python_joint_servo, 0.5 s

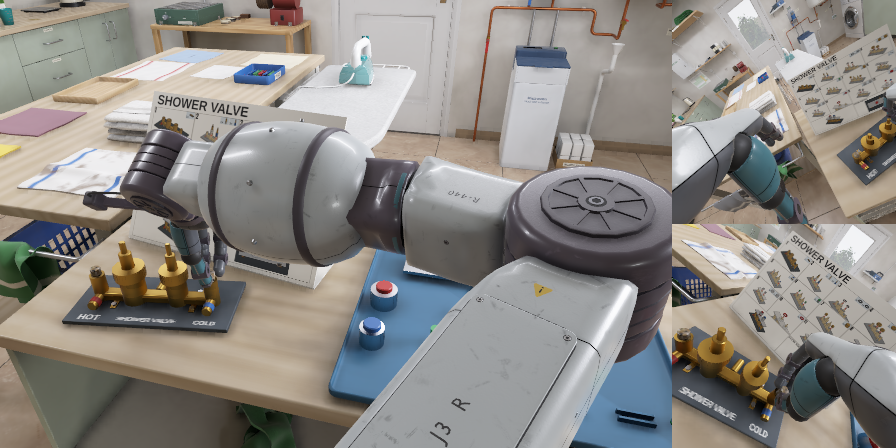R joints 139 35 -98 113 64 -75 76, 750 3 77, 0 -1 -100, 99 13 0, 7, tips 22 44 153, 33 71 154, 9 73 155. L joints 132 67 -57 113 81 -98 42, 674 348 314, 0 0 -100, -100 0 0, 119, tips 21 14 152, 30 -130 154, 6 -130 154. Torso joints 273. Camera 165 -341 547, 84 19 -51, 22 -98 -1
right.servo_j([2.434, 0.603, -1.708, 1.970, 1.112, -1.304, 1.332])
right.gripper.move(0.007)
right.move_thumb(0.022, 0.044, 0.153)
right.move_index(0.033, 0.071, 0.154)
right.move_middle(0.009, 0.073, 0.155)
left.servo_j([2.312, 1.164, -0.998, 1.975, 1.407, -1.712, 0.740])
left.gripper.move(0.119)
left.move_thumb(0.021, 0.014, 0.152)
left.move_index(0.030, -0.130, 0.154)
left.move_middle(0.006, -0.130, 0.154)
torso.move(0.273)

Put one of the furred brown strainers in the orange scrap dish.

right.servo_j([2.457, 0.601, -1.676, 1.959, 1.155, -1.330, 1.306])
right.gripper.move(0.000)
right.move_thumb(0.021, 0.047, 0.152)
right.move_index(0.033, 0.070, 0.154)
right.move_middle(0.009, 0.070, 0.153)
